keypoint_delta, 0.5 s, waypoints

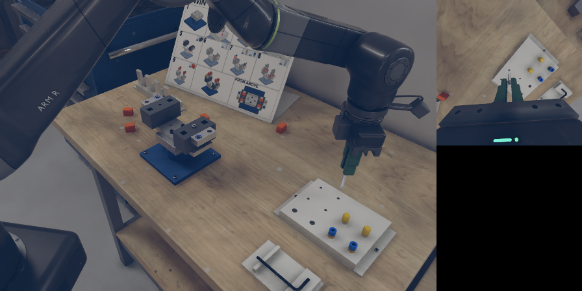R 257 468 513, 0 100 0, -4 0 -100, 9. Base. Camera 1386, 0 63 78, 100 1 0

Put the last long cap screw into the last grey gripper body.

R448461527491500491509500511
